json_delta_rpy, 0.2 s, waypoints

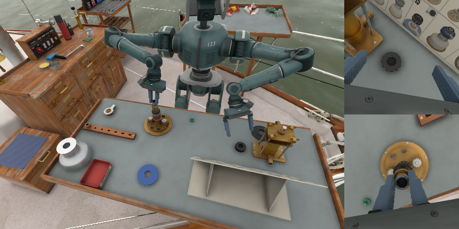R 441 -179 1088, 25 -5 -97, -17 -98 1, 23. L 480 268 1014, 56 32 -77, 50 -87 0, 110. Base. Camera 1048 118 1724, -63 -21 -75, -26 96 -5

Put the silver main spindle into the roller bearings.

{"right": {"position": {"x": 0.4, "y": -0.3, "z": -11.7}, "rotation": {"roll": -0.1, "pitch": 0.0, "yaw": 0.0}, "grip": 0.13}, "left": {"position": {"x": 0.0, "y": -0.1, "z": -0.3}}, "base": {"forward": 0.0, "left": -0.2, "turn_left": 0.0}}
